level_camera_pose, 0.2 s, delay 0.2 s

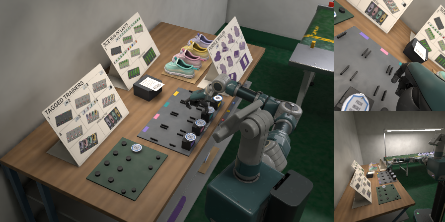R 149 1200 1416, 0 100 0, -88 0 47, 34, tips 15 13 111, 15 81 112, 6 43 74, -10 40 66, -21 39 60. Base. Camera 2115, 0 65 76, 100 0 0
R537800604500600500412500547034t500500500i500500500m500500500r500500500l500500500 B500500500

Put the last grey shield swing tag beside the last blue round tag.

R516800591500600500413500550034i500499500r500500499
